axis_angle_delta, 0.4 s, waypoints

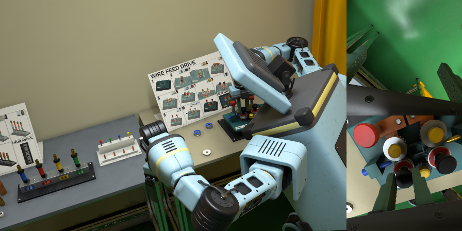R 407 -265 115, -1 0 -100, -75 -66 0, 24. L 373 421 248, 0 0 -100, 0 100 0, 110. Base. Camera -248 1123 1118, 51 -67 -54, -84 -53 -14

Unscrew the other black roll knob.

right position: 0.0 0.0 0.1; rotation: 0.00 0.00 1.00 49.5; gripper: 0.0
base: 0.0 0.0 0.0
